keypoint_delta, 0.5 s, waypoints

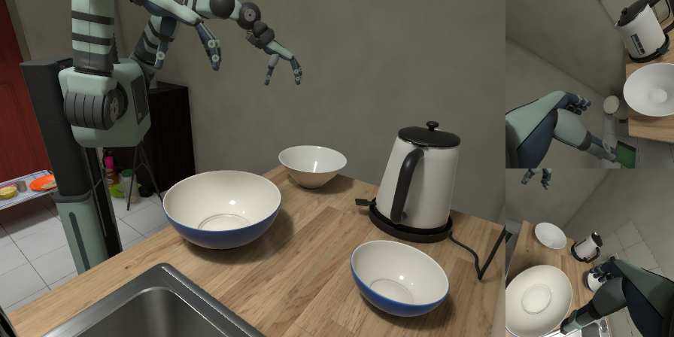R -116 73 581, 0 100 0, 100 0 8, 81, tips 13 -10 103, 18 89 104, 3 90 105, -11 90 102. L 88 170 956, 2 100 0, -100 2 -6, 81, tips 13 8 104, 18 -86 105, 3 -86 105, -10 -86 102. Camera 443, 0 43 90, 100 0 0

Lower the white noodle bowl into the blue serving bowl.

R500500500500500501500500501 L460547474600505507516477481t500479500i500521500m500521500r500521500
